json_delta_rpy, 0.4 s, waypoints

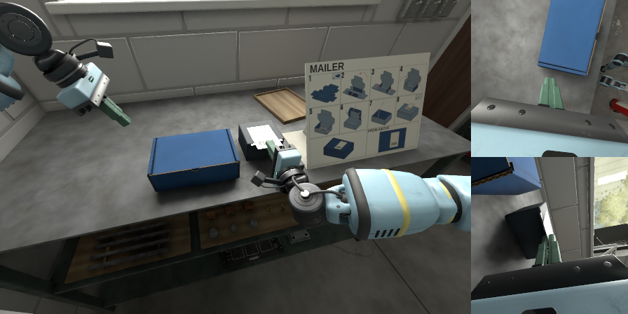R 614 -51 81, 94 32 -7, 7 1 100, 0. L 567 325 172, 21 -32 -92, -95 -31 -10, 0. Base. Head 6 44. Camera 205 8 427, 71 7 -70, 10 -100 0

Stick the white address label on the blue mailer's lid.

{"right": {"position": {"x": -19.4, "y": 0.4, "z": 45.8}, "rotation": {"roll": 0.5, "pitch": -0.7, "yaw": 0.2}}, "left": {"position": {"x": 21.9, "y": -47.9, "z": -1.0}, "rotation": {"roll": 0.0, "pitch": -0.1, "yaw": 0.0}}, "base": {"forward": -0.1, "left": 0.1, "turn_left": 0.0}}
